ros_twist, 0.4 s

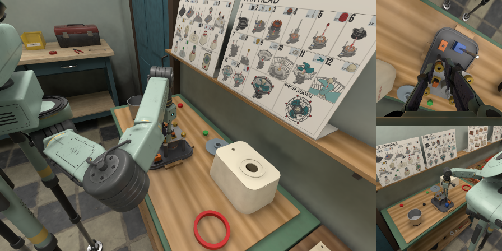R 572 -37 139, 0 0 -100, -44 90 0, 25. Base. Camera 365 -591 615, 40 71 -58, 88 -47 3

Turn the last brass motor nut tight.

twist: {linear: {x: 0.001, y: -0.001, z: 0.000}, angular: {x: 0.00, y: 0.00, z: 0.31}}
gripper: {position: 0.025}
cmd_vel: {linear: {x: 0.000, y: 0.000}, angular: {z: 0.000}}
